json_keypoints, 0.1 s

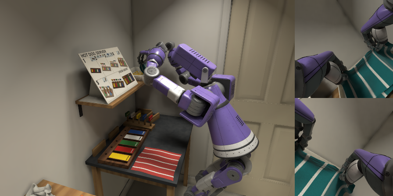R 678 -193 553, 48 9 -87, 86 16 49, 0, tips 16 36 123, 20 53 124, 5 48 125, -13 47 122. L 629 -45 553, 49 1 -87, -87 -1 -49, 0, tips 16 -42 123, 23 -54 126, 4 -54 124, -12 -49 122. Base. Camera -306 1091 792, 58 -74 -34, -79 -61 -2
{"right": {"points": [620.6, -204.2, 658.0, 669.5, -195.0, 548.3, 686.6, -191.8, 558.0], "thumb": [15.7, 35.7, 123.3], "index": [20.5, 52.8, 123.6], "middle": [4.6, 47.5, 125.4], "ring": [-12.6, 47.1, 121.8]}, "left": {"points": [570.2, -45.2, 658.0, 620.3, -44.7, 548.5, 637.7, -44.4, 558.3], "thumb": [16.0, -42.1, 122.5], "index": [23.2, -53.8, 126.4], "middle": [4.4, -54.4, 123.9], "ring": [-12.3, -48.6, 121.7]}, "base": [0.0, 0.0, 0.000]}

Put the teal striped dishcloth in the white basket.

{"right": {"points": [634.7, -198.6, 649.9, 683.8, -189.5, 540.3, 700.9, -186.2, 550.1], "thumb": [17.5, 52.4, 117.3], "index": [20.0, 47.3, 120.9], "middle": [4.7, 41.5, 122.6], "ring": [-12.6, 47.0, 121.8]}, "left": {"points": [585.4, -40.5, 650.4, 634.5, -40.1, 540.5, 652.0, -39.8, 550.1], "thumb": [17.0, -56.7, 116.6], "index": [20.2, -39.1, 120.3], "middle": [4.5, -52.2, 122.8], "ring": [-12.3, -49.4, 121.7]}, "base": [-0.1, 0.0, 0.000]}
